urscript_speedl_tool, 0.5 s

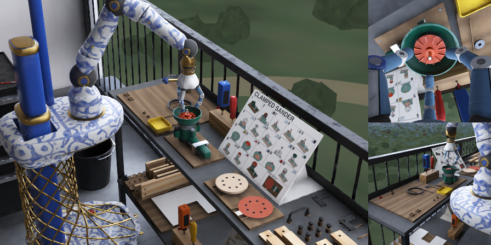R 13 1114 2064, -2 100 0, 42 1 91, 61, tips 0 -38 147, 33 19 147, -33 19 147. Base. Camera 1298, 0 50 86, 100 0 0

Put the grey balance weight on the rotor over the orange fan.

speedl(in_tool([0.078, 0.077, -0.008, 0.00, 0.00, 0.02]), a=5)
rq_move(169)
set_thumb([0.000, 0.012, -0.002])
set_index([-0.015, -0.009, -0.002])
set_middle([0.014, -0.008, -0.002])
set_base([0.000, 0.000, 0.000])
